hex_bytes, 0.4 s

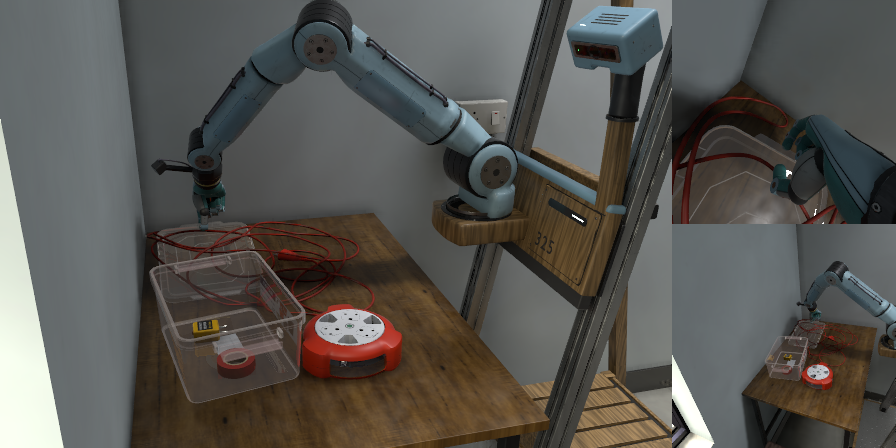R -315 577 1435, 2 99 -12, -22 12 97, 13, tips 17 26 108, 20 63 107, 6 45 63, -10 42 56, -22 42 51. Camera 1367, 0 37 93, 100 0 0

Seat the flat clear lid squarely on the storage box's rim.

7F97C44DD6468047FAFFF80A80F7FE800800800800800800800800800800800800
